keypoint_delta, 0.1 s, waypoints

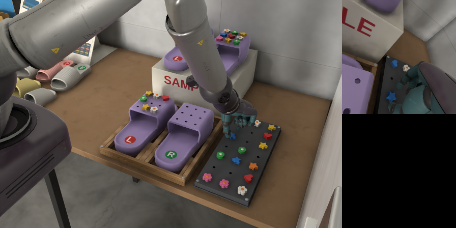R 178 629 775, 3 100 2, 72 -3 70, 18, tips 15 24 125, 15 70 126, 7 43 74, -10 41 66, -21 39 59. Base. Camera 656, 0 59 80, 100 0 0

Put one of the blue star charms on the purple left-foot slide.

R500509501502499503496500496t500500500i500500500m500500500r500500500l500500500 B500500500
